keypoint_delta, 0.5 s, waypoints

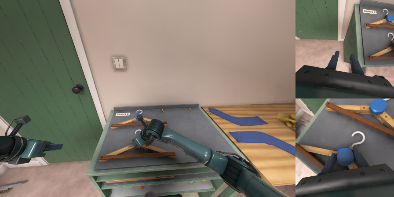R -52 481 349, -40 84 37, 67 -1 74, 54. L -394 386 250, 8 82 57, 99 0 -13, 35. Base. Camera 536, 0 52 86, 100 0 0

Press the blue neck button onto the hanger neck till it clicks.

R500508500506499508493500493 B500500500
